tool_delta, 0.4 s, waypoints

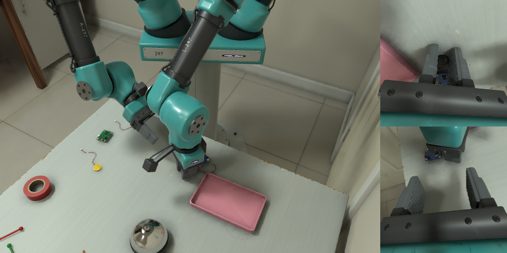R -78 592 568, 68 47 -57, -64 1 -77, 63. L -16 653 485, -1 100 0, -44 0 90, 19. Camera 666, -1 71 70, 100 1 0

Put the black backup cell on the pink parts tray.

R500500500500500500500 L474469404500500500494
